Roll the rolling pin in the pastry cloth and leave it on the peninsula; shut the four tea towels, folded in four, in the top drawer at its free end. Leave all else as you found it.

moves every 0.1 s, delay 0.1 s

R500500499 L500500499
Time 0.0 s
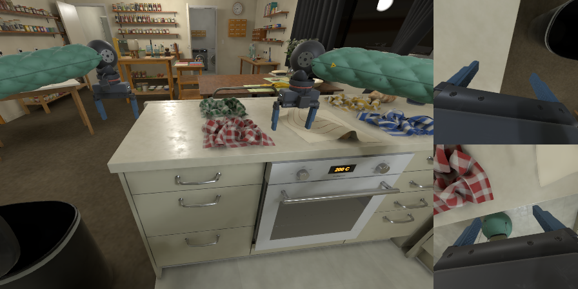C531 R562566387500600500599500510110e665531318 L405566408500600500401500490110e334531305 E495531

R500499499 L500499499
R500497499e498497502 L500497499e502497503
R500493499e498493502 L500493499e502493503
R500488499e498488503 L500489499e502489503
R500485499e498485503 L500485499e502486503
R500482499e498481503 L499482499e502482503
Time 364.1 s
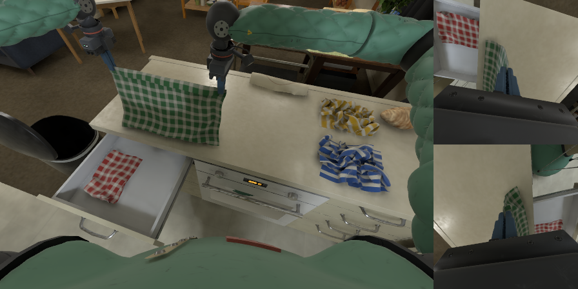C555 R502602378500600500470500405003e626552354 L393602413500600500530500596003e325546306 E500555

hold
hold
R502501500 L502500501
R502501500 L502500501
R502501500 L502500500
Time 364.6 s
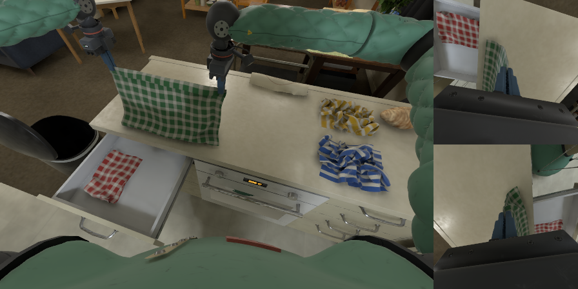C555 R502602378500600500470500405003e626552354 L393602413500600501530500596003e325546306 E500555

L501500499
hold
hold
R502507505 L502506505
R504513511 L504513511499501500500
R506517515 L506517515
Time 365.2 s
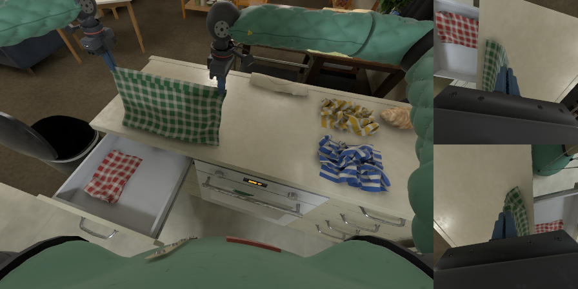C555 R503603380500600500470500405003e626552354 L394603414500600501530499596003e326546307 E500555

R507516516 L507516516
R507516516 L507515516
R507515515 L507515515e513504517
R507516516 L507515515e514503518
R507516516 L507515516
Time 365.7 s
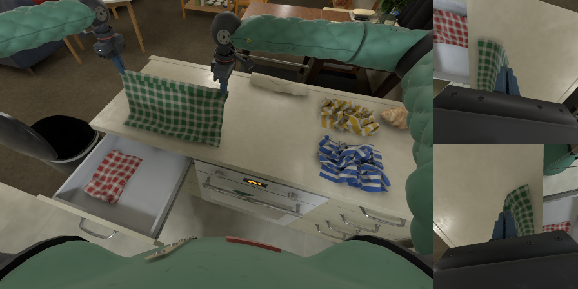C555 R505612388500600500470500405003e626556354 L396612423500600499530501595003e331549314 E500555

R507517516 L507516516
R507515517 L506516516
R507516517e495504502 L507516516
R506516516 L507515516
R507516515 L507515516
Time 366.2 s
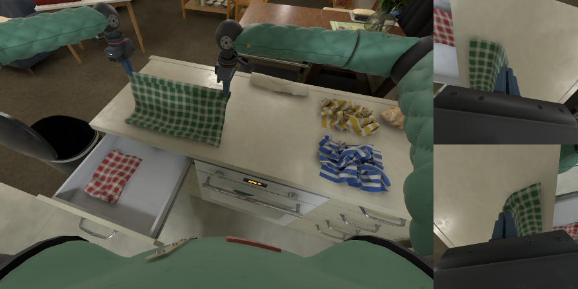C555 R508620397500600500470500405003e626560353 L399620432500600499530501595003e337552322 E500555

R507517515 L506516516
R507515517 L507515516
R507515517 L507515516
R507514516 L507514516
R507512516 L507511516
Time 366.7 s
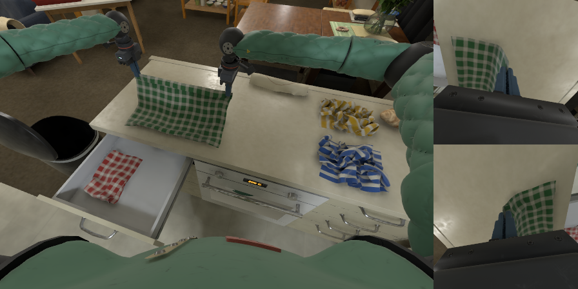C555 R511629407500600500470500405003e625564353 L402629441500600499530501595003e344556329 E500555

R506510516 L507510516
R507510516 L507510516
R507510516 L507510516e522505518
R507510516 L507510516e522503517
R506510516 L507509516
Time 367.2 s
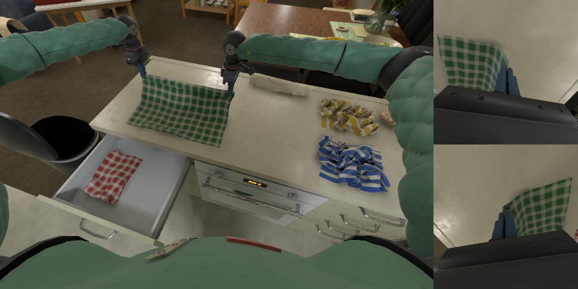C555 R514634416500600500470500405003e623566354 L405635450500600499530501595003e353559336 E500555

R506510515 L506509515
R505507509 L505506509
hold
R501500499
hold
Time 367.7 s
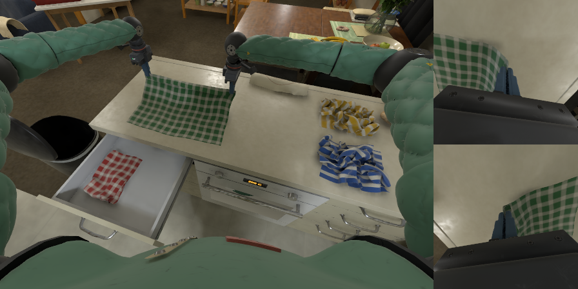C555 R516638422500600500470500405003e622568354 L407638456500600499530501595003e358561340 E500555

R501500499
hold
hold
hold
hold
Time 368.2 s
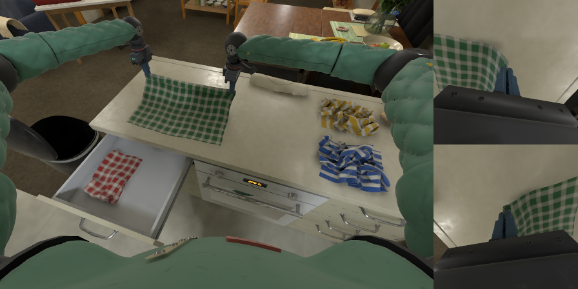C555 R516638422500600500470500405003e622568354 L407638456500600500530500595003e358561341 E500555

R498500489499500500500 L497500489499500500500
R495501480497499501500 L494500480497499501500
R493502476496499501500 L492501475497499501500
R493501476496500501500 L492500475496500501500
R494501477496500501500 L492501476496500501500
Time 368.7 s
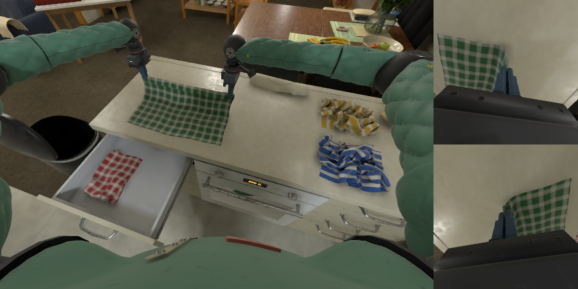C555 R513638415499600496471496404003e623569354 L405638448499600496530504595003e354561337 E500555

R494502477496500501500 L493501476496499502500
R495503478494499502500 L494502477495499502500e496497497
R495503480493499503500 L494503478493500502500
R496503481492500503500 L495503479492500503500
R496504481492500502500 L495503479492500503500
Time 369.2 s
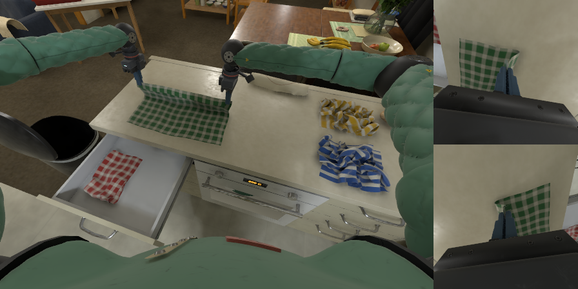C555 R510639403496599485472484405003e624572353 L401640436496599485529515595003e348559333 E500555

R495504481492499502500e496505501 L495503479492499503500
R495504481492499502500 L494504479492499502500
R495507480492500503500 L494507479491500503500
R495511480491500503500 L495510479491500503500
R496513480490500503500 L496511480491500503500
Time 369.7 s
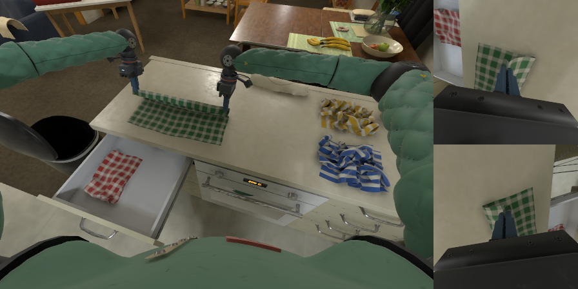C555 R508642394492596472473471408003e623575352 L398642427492596472527529592003e347560331 E500555

R495512480490500503500 L495511481491500503500
R495512480491500503500 L494512481490500503500
R495512481492500503500 L495512480491500503500
R496511483493500502500 L496511483493500502500e506504505
R497512485495500502500 L496510485495500502500
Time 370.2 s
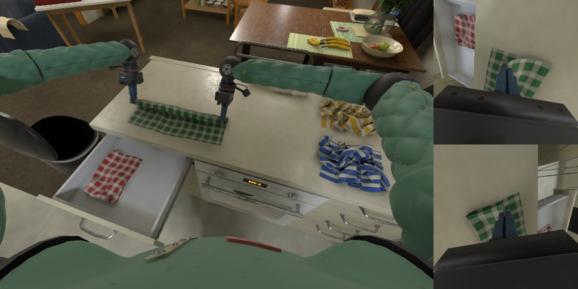C555 R505648385488590457475456414003e623582351 L395649417488590457525544586003e347563331 E500555

R497511487496500501500 L497510487496500502500
R498511488497500501500 L497511487496500501500
R497511487497500501500 L497510488497500501500
R497511487496500501500 L497510487497500501500
R497510487496500501500 L497511487497500501500
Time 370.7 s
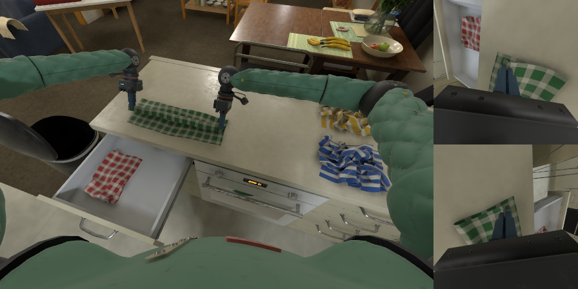C555 R502655378486586450476449418003e622588350 L393655410486586451524551582003e346566330 E500555

R498511488497500501500 L497511488496500501500
R499511492 L499509492
R501510496 L501508496
R501508499 L501508499501500500500
R501508499 L501508499
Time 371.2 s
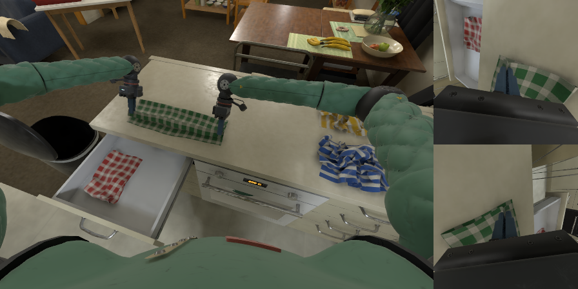C555 R502659375486584448476446419003e621591349 L392659407485584448524554581003e346568330 E500555

R501509498501500500500 L501508499501500500500
R501509498502500500500 L501508499502500500500
R501506499507500498500 L501506499507500498500
R501504500513500496500 L500504499513500496500e486496487
R501501500516500496500 L500501500516500496500
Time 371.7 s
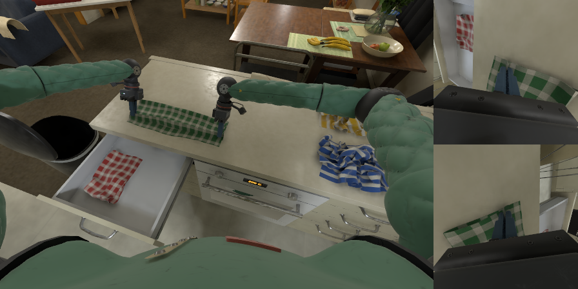C555 R501663374488589457475455414003e621591348 L392663407488589456525545586003e343569326 E500555

R501501500516500496500 L501501500516500495500
R502502501516500495500 L502502500516500495500
R502502501516500495500e498488505 L501501501516500495500
R502501501516500495500 L501501501516500495500
R502502501516500495500 L501500501516500495500
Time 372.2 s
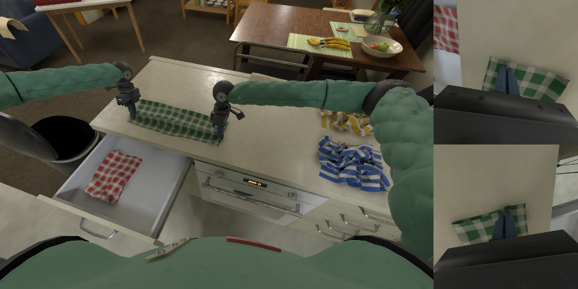C555 R502663376495599484473483405003e623585350 L392664408495599484528517595003e333567315 E500555

R501502501515500495500 L501500501516500495500
R501501501515500496500 L501500501515500496500
R501501500510500497500 L501500500510500497500
hold
hold
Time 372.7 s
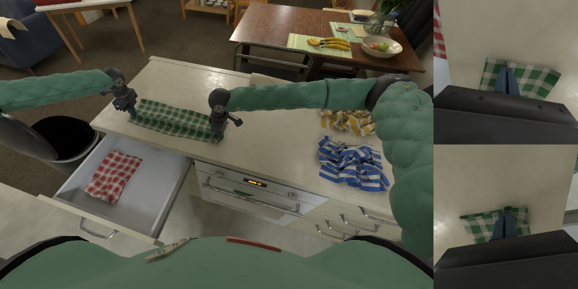C555 R502663377501600504472504404003e622583352 L392664409501600504528496596003e327568307 E500555

hold
hold
hold
L500500499
R501502499 L500501499
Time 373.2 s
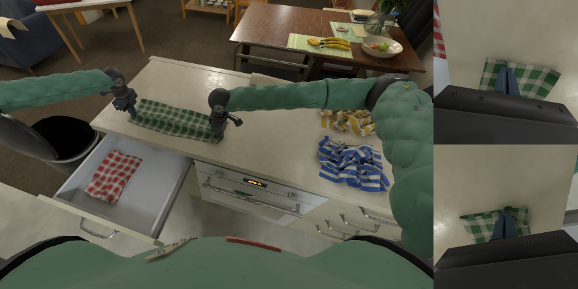C555 R502663376501600503472503404003e622583351 L392664409501600504528496596003e327568306 E500555

L501502499
hold
L501501499
R501501499500500500510 L501502499500500500510
R501501498500500500506 L500500498500500500506
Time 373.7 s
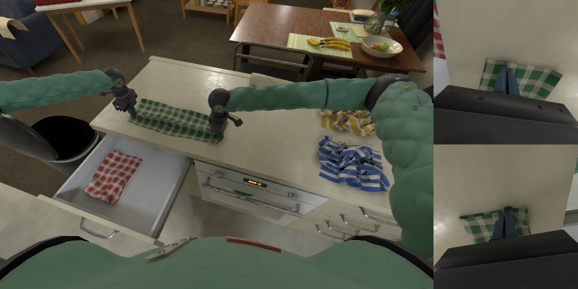C555 R502664376501600503472503404003e622583351 L392665409501600504528496596003e327568306 E500555

R500501497500500500510 L500498497500500500510
R500501496 L500498496
R500501495500500500507 L500500496500500500510
R500501495 L500501495
R500502496500500500506 L500502495500500500506
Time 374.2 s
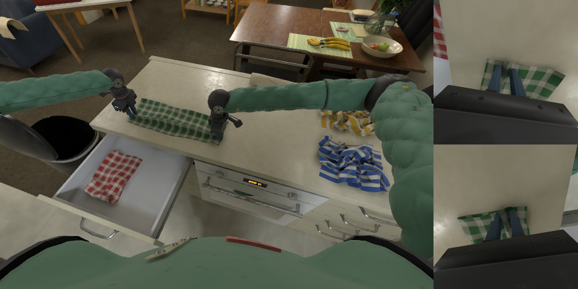C555 R502664375501600503472503404020e622583351 L392664408501600503528496596019e326568305 E500555

R500502496 L500502496
R500501496501500500506 L499502496500500501506
R500500496 L499502495
R500500496500500500506 L499502495500500500507
R500501496 L500502495
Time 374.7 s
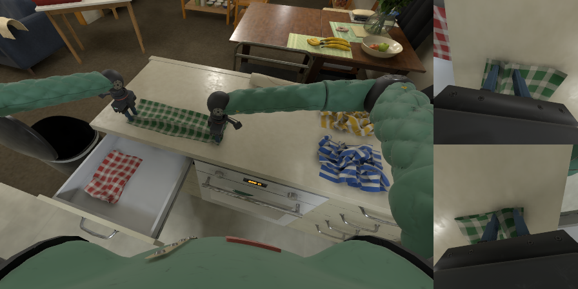C555 R501664373501600504472504404038e622584351 L391665406501600503528497596038e326568304 E500555

R500502496 L500502495
R500502496 L500502496
L500502497
hold
hold
R501496501502501500500
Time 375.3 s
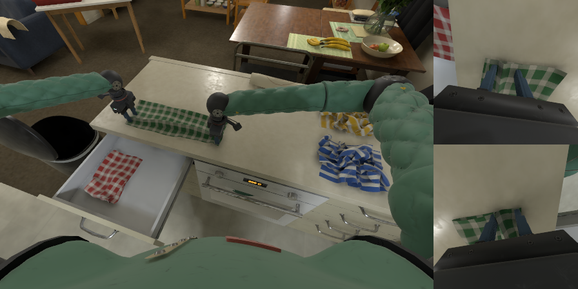C555 R501665372501600503472504404038e622584351 L391665405501600503528497596038e325568303 E500555

R501492503504501499500
R501493505
R501497508
R501499510
R501499509
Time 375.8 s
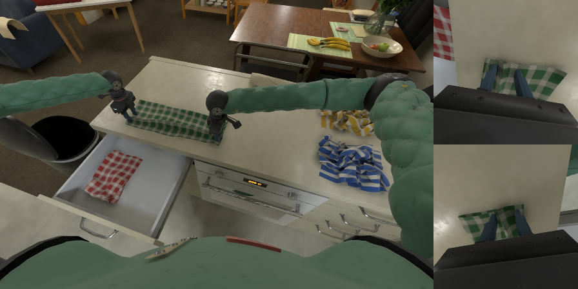C555 R501662375502600507472507404038e621583352 L391665405501600503528497596038e325568303 E500555

R501501506
R501504502
R501505499
R501505498
hold
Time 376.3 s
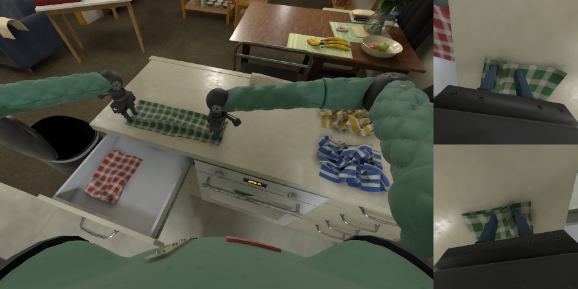C555 R501663378502600507472507404038e621583352 L391665405501600503528497596038e325568303 E500555

hold
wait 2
R501501499
R501502499
R501503500
R501503500
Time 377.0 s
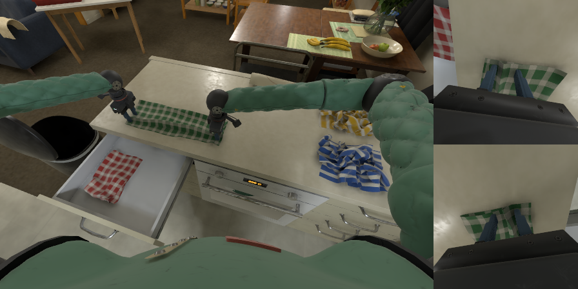C555 R501664377502600507472507404038e621584352 L391665405501600503528497596038e325568303 E500555

R501503499
R501503499
R501503499
R501503499500500500505
R501502498
R501502497501500500510
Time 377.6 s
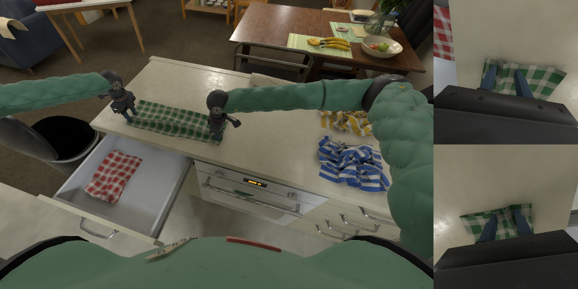C555 R501665378502600506472507404040e621584352 L391665405501600503528497596038e325568303 E500555

R501503496
R501503495500500500505
R501503495
R501503495500500500505
R501503495
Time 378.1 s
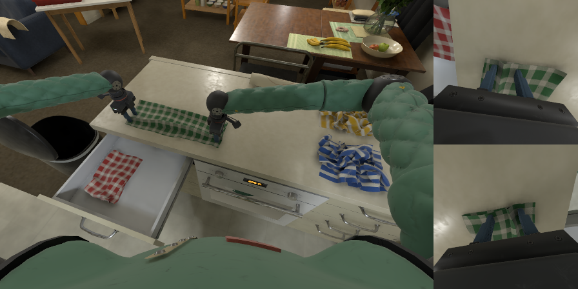C555 R501665376502600507472507404057e621584352 L391665405501600503528497596038e325568303 E500555

R501503496501500500505
R501503496
R501503496500500500505
R501503496
R501503496
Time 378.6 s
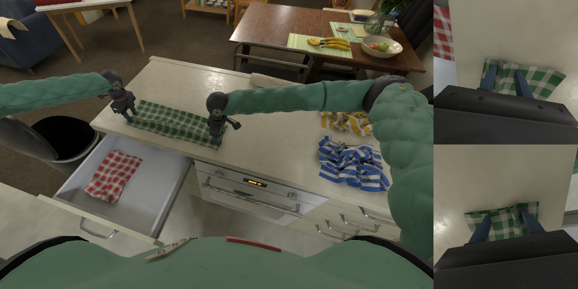C555 R501665375502600506471507404066e621584352 L391665405501600503528497596038e325568303 E500555

hold
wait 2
R502503499500500500500
R502504499498499501500 L501503498499500501500
R502504499496499501500 L501503498498500501500
R502504499496500501500 L501503499497500501500
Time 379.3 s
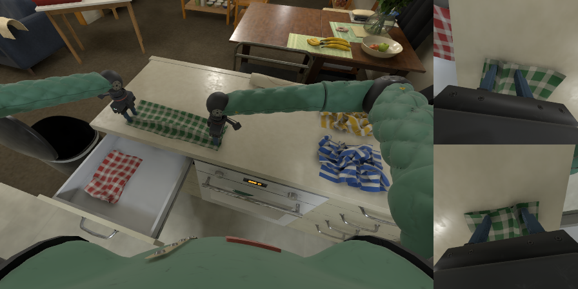C555 R501665374501600505472505404066e622585351 L391665405501600503528497596038e325568304 E500555

R501503499497500501500
hold
R501503499
R502503499501500500505 L500503498500500500503
R501503498 L500503498500500500503
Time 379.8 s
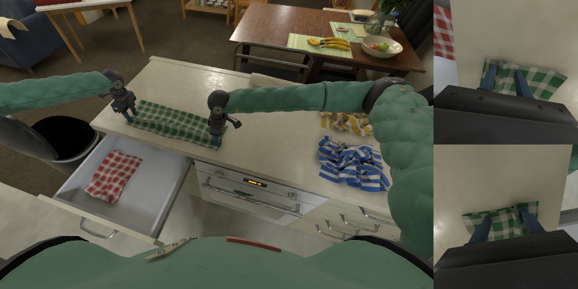C555 R501665374500600500472500404066e622585351 L391665405500600500528500596038e326568305 E500555

R501503497500500500509 L500503498500500500504
R500503497
R500503497 L500503497
R500503496500500500504
R500502496500500500508 L500503497500500501504
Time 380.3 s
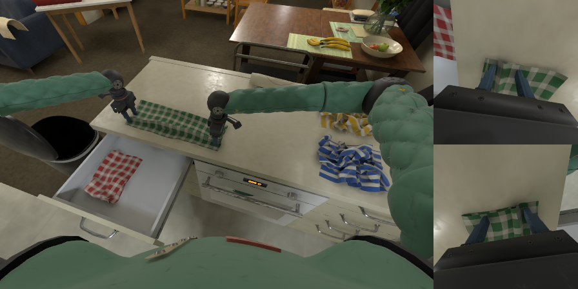C555 R500665373500600500472500404075e622586351 L391665405500600500528500596042e326568305 E500555

R501503496 L500503497
R501503496500500500504 L500503497
R500503496
R500503497500500500505 L500503497500500500505
R500503496 L500503496
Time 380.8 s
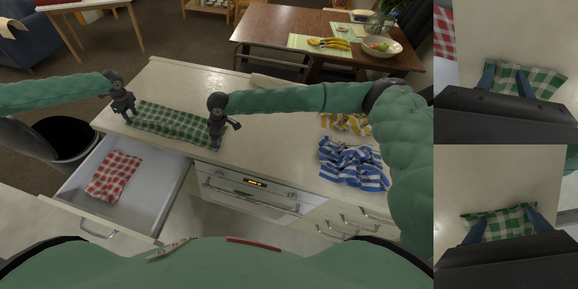C555 R500665372500600500472500404086e621586351 L391665404500600500528500596045e326568304 E500555

hold
R501503497
hold
hold
L500502498
R501497498 L500497498
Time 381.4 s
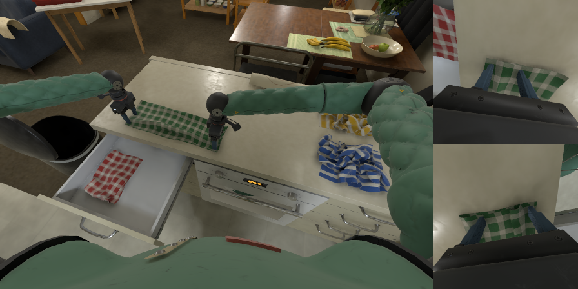C555 R500665371500600500472500404091e621586351 L390665404500600500528500596050e325568304 E500555

R501491498 L500491498
R501487499 L501486498
R500486499501498500496 L503485499500502500500
R494489500501492500500 L509488501500508500500
R487492501500486500492 L516492504500514500500
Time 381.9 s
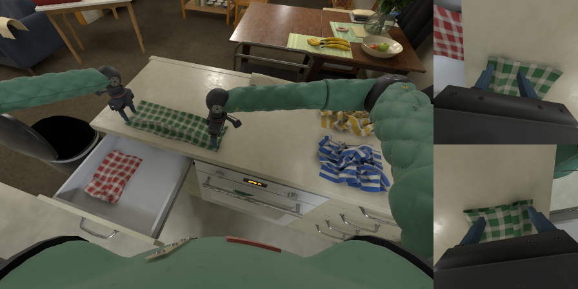C555 R499660371500600501474501403087e622584351 L391660403500600500530500595050e325566303 E500555

R483494501499483500500 L520494505500518500500
R482495501500482500496 L520495505500518500500
R483494501500482500500 L521494504500519500500
R483494500500482500496 L521493504500519500500e512497518
R483494500500482500500 L521493504500519500500
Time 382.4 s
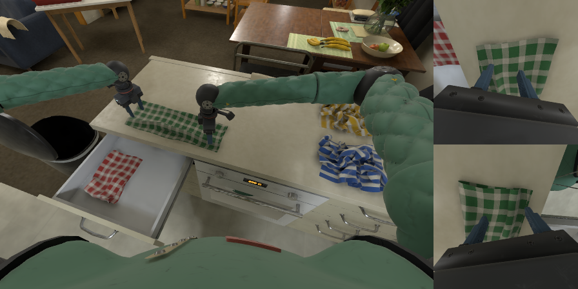C555 R490656372500600500505500400075e614581356 L401656406500600500559500581050e328566308 E500555

R482494500500482500496 L520493504500518500500
R483494501500482500500 L520494504500518500500
R483494501500482500496 L520494504500518500500
R483494501500482500500 L521494504500518500500
R483494500500482500497e482492508 L521494504500518500500
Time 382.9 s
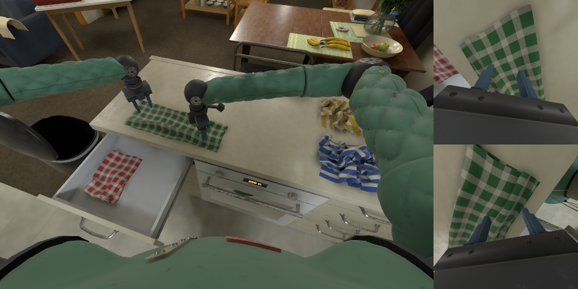C555 R481653372501600500537500407067e605577360 L411653409500600500582500557050e333565315 E500555

R483494500500482500500e481491508 L520494504500519500500
R483493501500482500496 L520494504500519500500
R482494501500482500500 L520493504500518500500
R483495501500482501496 L520493504500518500500
R483494500500482501500 L520494505500518500500e514497516
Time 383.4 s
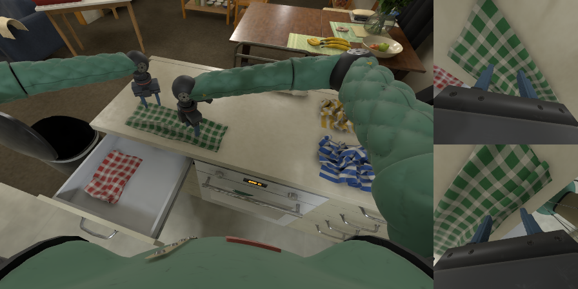C555 R471650373501600500566500425056e595573364 L421650412500600499597500526050e338564321 E500555

R484494501501483500496 L520494504500518500500e514495516
R483493500501482500500 L521494504500519500500
R483495501500483500500 L521494504500518500500
R478498504500485500500 L526498500500515500500
R473502507500487500500 L532501497500512500500
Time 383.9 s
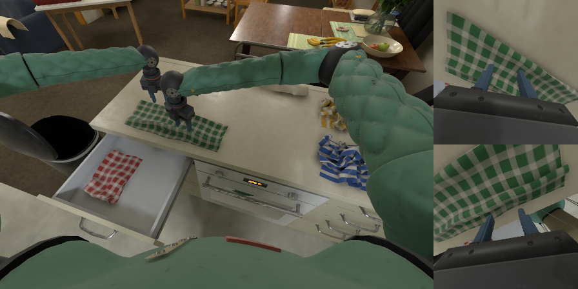C555 R462646374500600500586500449052e586570367 L431646415500600499600500493050e344562328 E500555

R470504508500489500500 L534504494500510500500
R471504508500489500500 L534504495501510500500
R471504508500489500500 L535504494501510500500e522503518
R473504507500490501500 L533503495500509500500
R483503504501494501500 L522502496500506499500
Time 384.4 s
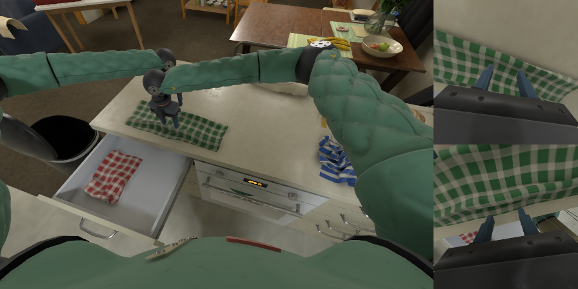C555 R446649378501600500595499468052e570570368 L449648412499600500597500475050e352564335 E500555

hold
hold
R501500499500500500500
R501500499
hold
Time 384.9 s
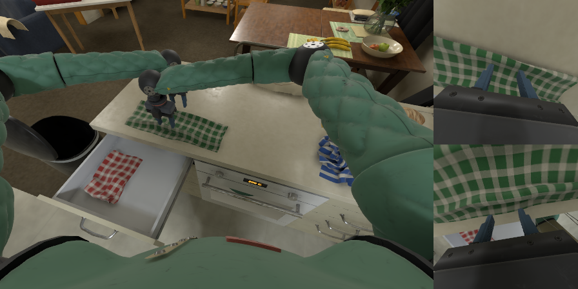C555 R443649379500600500596500471052e566571369 L452649412500600500596499471050e355565338 E500555

Le504489505
Le507479508
Le508472509
Le509472509
Re498501500 Le511474509
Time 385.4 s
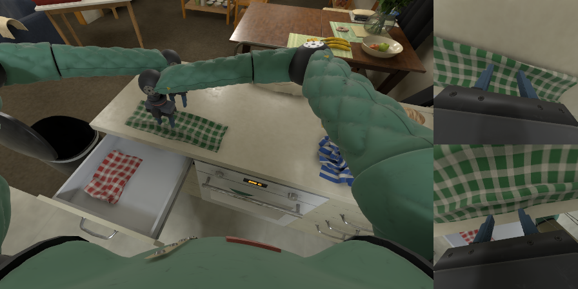C555 R443649379500600500596500471052e566570369 L452649412500600500596499471050e356556339 E500555

Re498497500 L501499499e512474509
Le513472509
Le514476509
Le514474508
Le517474509
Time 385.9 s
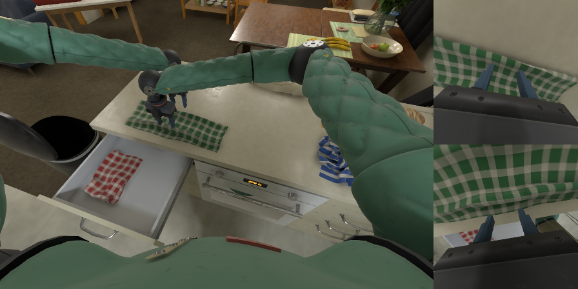C555 R443649379500600500596500471052e566570369 L452649412500600500596499471050e361542343 E500555

Le517475508
Le518476508
Le520474508
Le519476507
Re500518497
